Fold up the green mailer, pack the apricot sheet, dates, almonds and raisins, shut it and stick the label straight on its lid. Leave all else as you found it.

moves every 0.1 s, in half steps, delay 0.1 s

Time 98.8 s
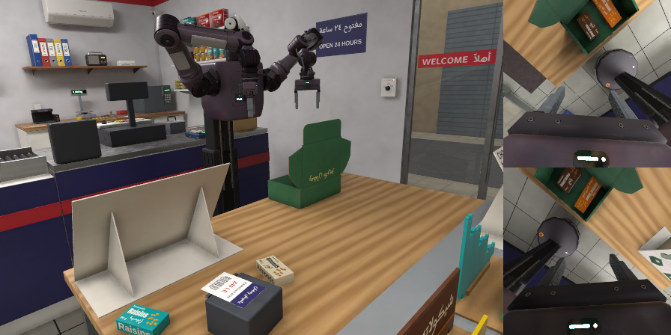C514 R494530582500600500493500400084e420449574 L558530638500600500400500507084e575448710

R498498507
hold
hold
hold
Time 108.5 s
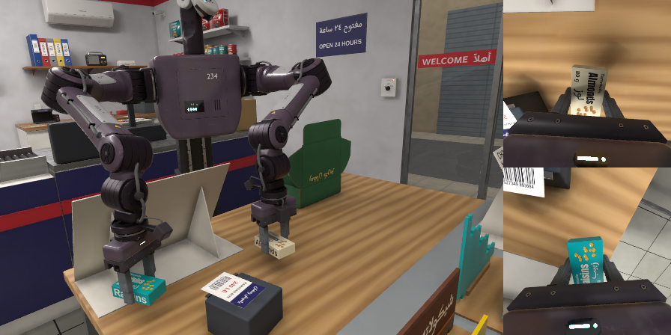C514 R434597398501600500462500408054e387494448 L507599444500600500576500565054e542494501

R503374543 L517398568500428500500e547440548
R502374541e483432518 L515398569502428499500e534422550
R502374541e493418523 L513398569503428501500e526416555
R503374543e497412530 L516398571503428501500e522418562
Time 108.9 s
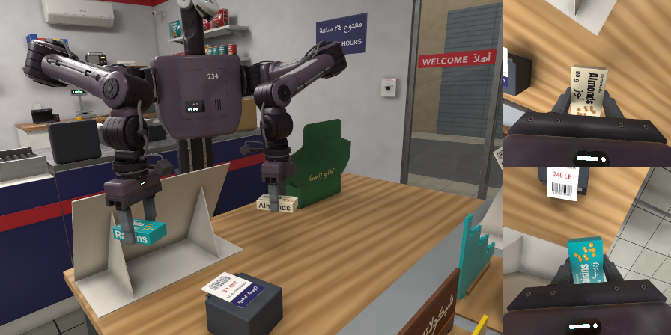C514 R435569407501600500462500408054e378479452 L511576458500600499532501595054e555481513

R505376549e502406539 L516396571502428499500e516422566
R505380555501502502500e504408545 L516396571502428499500e506418573
R504396574501504502500e493426546 L515398569500428500500e502422581
R506416594500506500500e484440549 L513398569501426502500e498432587
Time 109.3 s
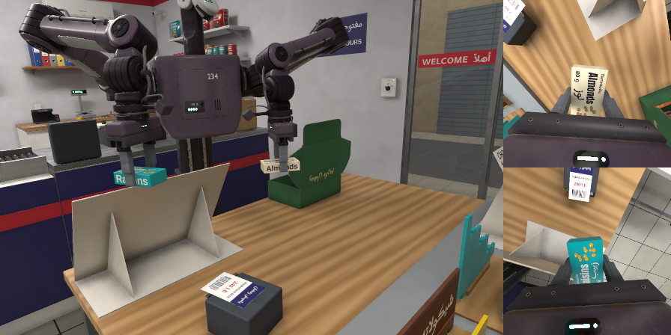C514 R436542417500600500461500408054e376459461 L514554473500600499478501598054e559462529

R506448613500506500500e474460544 L513398569503428501500e494442590
R506474626502508499500e475470539 L511404563502434499500e492456582
R507490630502508499500e477480532 L506440540502458499500e494476548
R508496621502508499500e481490519 L502480514503484501500e495490512
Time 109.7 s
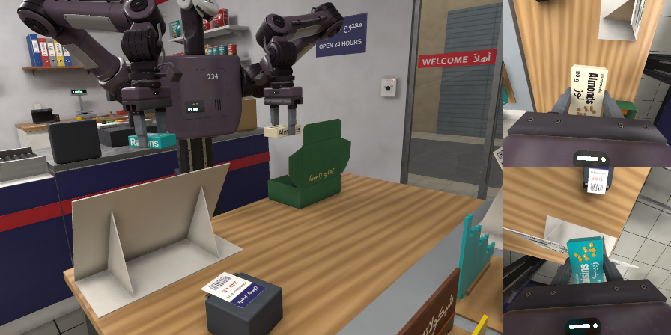C514 R438530441500600499456499410054e369448472 L517532488500600499431501573054e559450550

R504500574
hold
hold
R501498502
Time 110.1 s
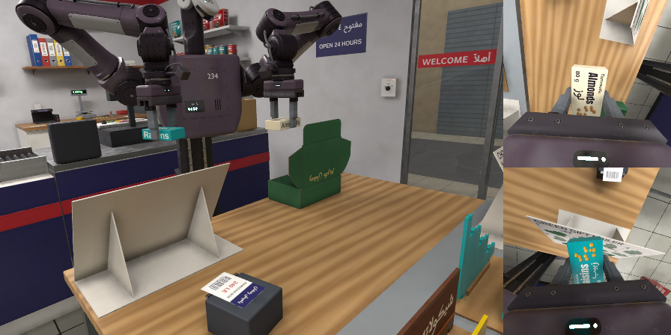C514 R439529457500600500453500412054e366447474 L518530489500600500427499568054e559449551

hold
hold
L497496505
R501500502 L497496505
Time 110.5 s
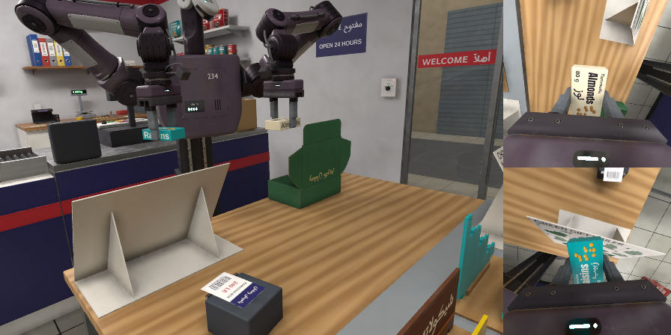C514 R439529458500600500453500412054e366447474 L518530489500600500427500568054e559449551

L497496505
hold
hold
hold
B498502501
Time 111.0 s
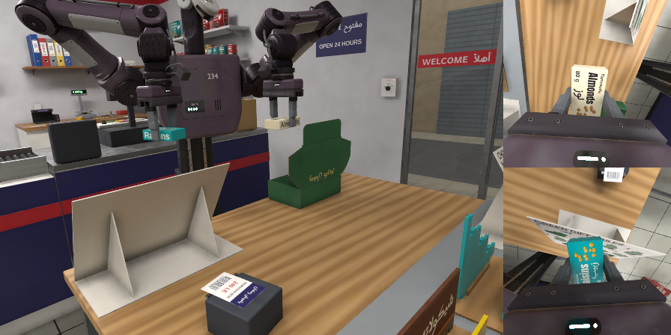C514 R439529458500600500453500412054e366447474 L518529490500600500427500568054e559449552

B493506504
B486512507
R501496510 B480518511
B474523514
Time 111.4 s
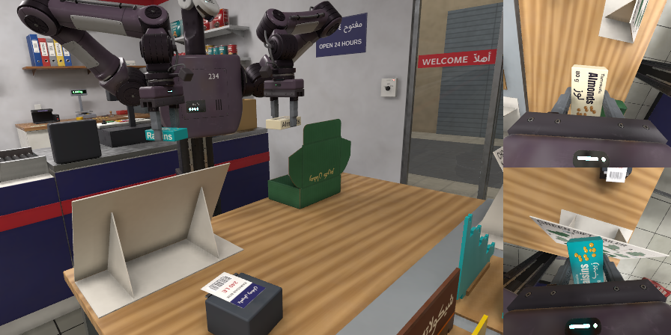C514 R441530460500600501454501411054e368447477 L519529493500600501426499567054e560449557

B468527517
B462531519
B458535522
B455538524
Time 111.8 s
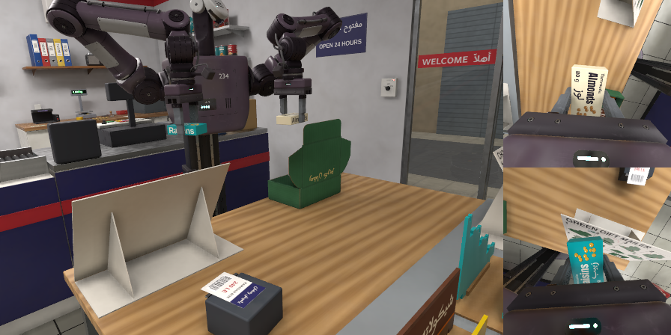C514 R452529479500600500459500409054e378447491 L528529515500600500422500563054e566449581

B452541525
B450543526
B449543527
B448544528
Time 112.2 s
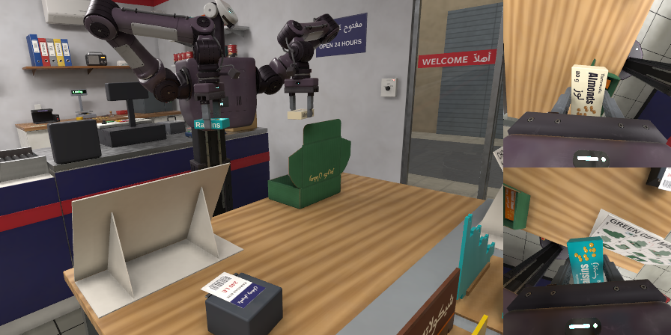C514 R468529510500600500467500406054e395447518 L541529553500600500417500556054e574449626

B447544528
B449543527
B451541526
B454539524
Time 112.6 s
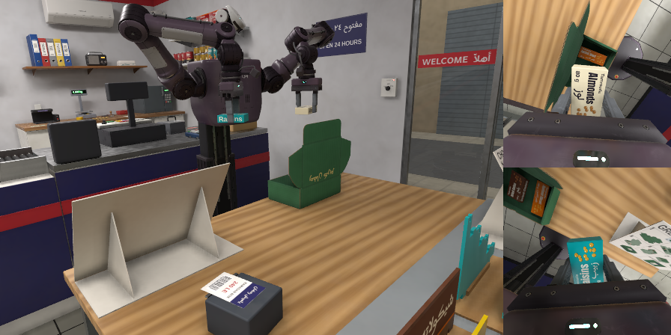C514 R482529541500600500475500403054e408447543 L551529591500600500413500549054e576449665

B457536523
B461533521
B466529518
B472524515
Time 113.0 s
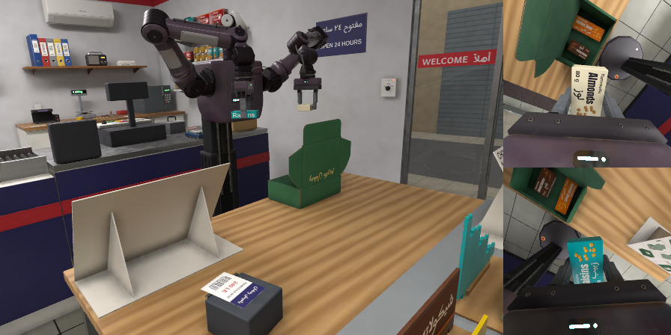C514 R489529565500600500481500402054e415447558 L555529618499600500410500543054e576449689

B477519512
B483514509
B490509505
hold
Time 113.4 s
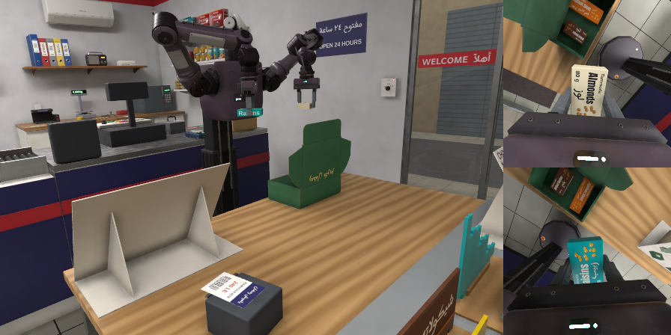C514 R494529580500600500485500401054e419448572 L557529637500600500408500540054e575449709

hold
hold
hold
hold
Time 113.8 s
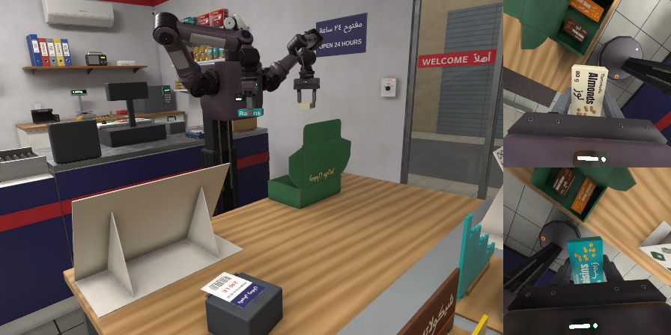C514 R494530580500600500485500401054e419447571 L557530636500600500408499540054e575449709

hold
hold
hold
hold
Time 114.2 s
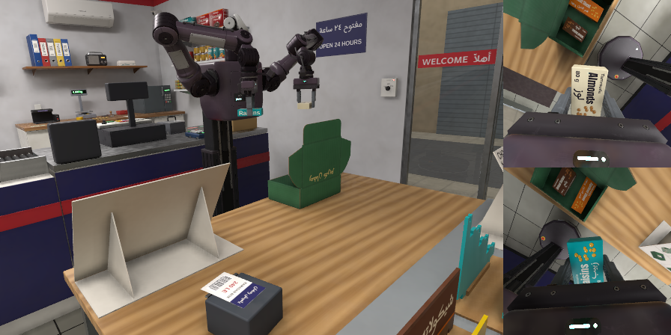C514 R493529581500600500485500401054e419447572 L557529637500600500408500540054e575449709

hold
R506520494500508500500 L499538475500480500500
R517542486500518500500 L499578450500458500500
R523554478500522500500 L501594437500452500500
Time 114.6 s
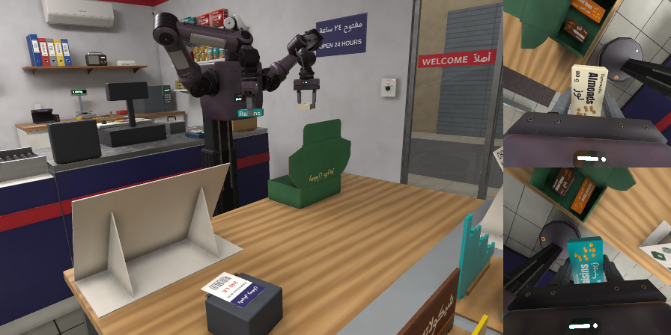C514 R494531580500600500483500401054e420448571 L557532635500600500406500534054e576450706

R522554476500522500500 L501594435499450498500e514532412
R519552481500520500500 L500594439499450498500e511536413
R519548486499520498500 L497592442497452499500e509544415
R519548486499520498500 L497590442497452499500e505552417
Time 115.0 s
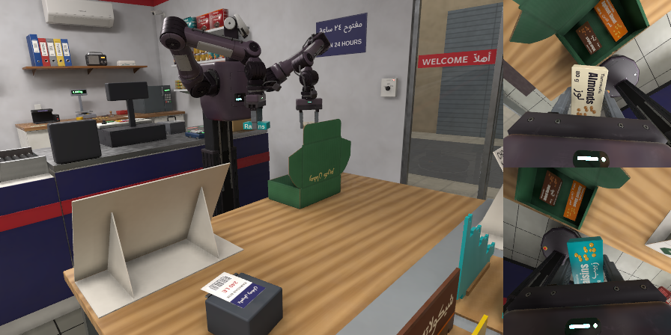C514 R500544575500600500467500406054e428452566 L558554620500600501400500497054e580457686

R520550483499520498500 L501592441498450501500
R521550481500520500500e535538479 L502594441498450501500e504584425
R523550480500522500500e535542479 L502594439499452498500e499592431
R522552483500522500500 L501596443499458498500e496598439
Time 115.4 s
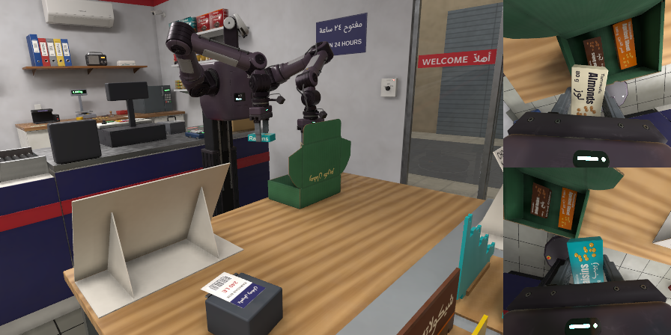C514 R504555570500600500453500412054e434458562 L557574607500600500408500461054e580471669

R520550483500520500500e534542483 L502598451498464501500
R520548483497520499500e529550480 L504602465498478501500
R520548483497520499500 L505600475497490499500e484588467
R522550483500520500500 L503582489
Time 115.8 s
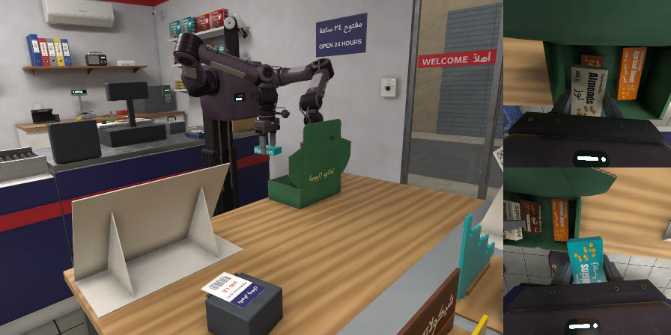C514 R510568565500600500437500422054e442470558 L558599595500600501421500438054e577495656

R521546485500520500500e528550489 L502558499500500500516
R512526492e513540490 L503526501
L499506503
R497498503
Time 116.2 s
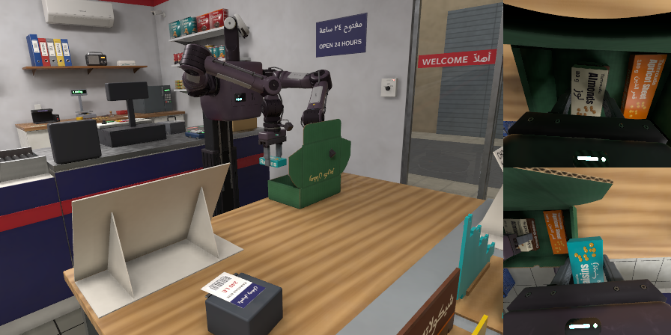C514 R513577562500600500429500429054e446476556 L559610594500600501422500438054e576500654

hold
R499498503500502500500
L501490504
R501498502500500500500 L499448511
